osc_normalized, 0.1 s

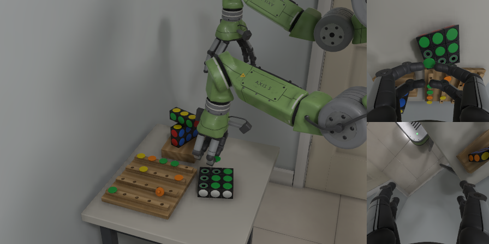R 460 -260 967, 0 0 -100, 65 76 0, 126, tips 18 -74 147, 18 74 147, -18 74 147, -18 -74 147. L 429 62 848, 14 0 -99, 5 100 0, 16, tips 18 18 130, 18 -14 131, -18 -12 129, -18 10 129. Base. Camera 156 949 1518, 31 -80 -52, -94 -35 -2

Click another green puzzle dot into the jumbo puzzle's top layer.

[0.000, 0.000, 0.000, 0.000, 0.000, 0.000, -1.00, 0.000, 0.000, 0.000, 0.000, 0.000, 0.000, 0.000, 0.000, 0.000, 0.000, 0.000, 0.000, -0.005, -0.003, -0.031, 0.000, 0.000, 0.000, 0.98, 0.000, 0.000, 0.000, 0.000, 0.000, 0.000, 0.000, 0.000, 0.000, 0.000, 0.000, 0.000, 0.000, 0.000, 0.000]
